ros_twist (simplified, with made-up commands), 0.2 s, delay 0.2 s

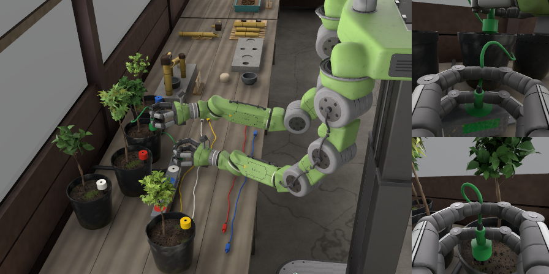R 717 -147 1015, 93 36 2, 36 -93 -3, 0, tips 20 -5 133, 18 7 133, -18 11 130, -18 -11 131. L 627 -115 896, 97 -22 1, -22 -97 1, 0, tips 18 7 130, 18 -4 130, -18 -12 128, -18 10 129. Base. Camera 236 1350 1969, 15 -81 -56, -99 -15 -4

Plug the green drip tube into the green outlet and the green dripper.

right_twist: {linear: {x: 0.000, y: 0.000, z: 0.000}, angular: {x: 0.00, y: 0.00, z: 0.00}}
right_gripper: {position: 0.000}
right_thumb: {thumb_x: 0.000, thumb_y: 0.000, thumb_z: 0.000}
right_index: {index_x: 0.000, index_y: 0.000, index_z: 0.000}
right_middle: {middle_x: 0.000, middle_y: 0.000, middle_z: 0.000}
right_ring: {ring_x: 0.000, ring_y: 0.000, ring_z: 0.000}
left_twist: {linear: {x: 0.000, y: 0.000, z: 0.000}, angular: {x: 0.00, y: 0.00, z: 0.00}}
left_gripper: {position: 0.000}
left_thumb: {thumb_x: 0.000, thumb_y: 0.000, thumb_z: 0.000}
left_index: {index_x: 0.000, index_y: 0.000, index_z: 0.000}
left_middle: {middle_x: 0.000, middle_y: 0.000, middle_z: 0.000}
left_ring: {ring_x: 0.000, ring_y: 0.000, ring_z: 0.000}
cmd_vel: {linear: {x: 0.000, y: 0.000}, angular: {z: 0.00}}
